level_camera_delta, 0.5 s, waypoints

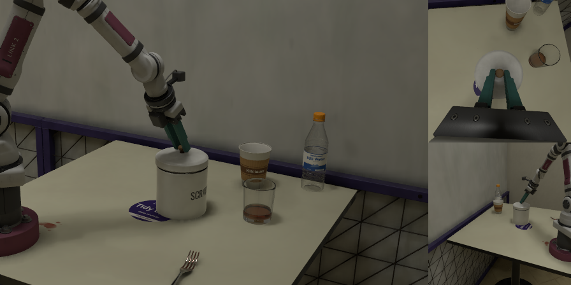R -59 510 1445, 30 87 40, 80 0 -61, 19. Camera 1432, 1 33 94, 100 -4 0

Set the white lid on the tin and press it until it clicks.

R501524500500500500481
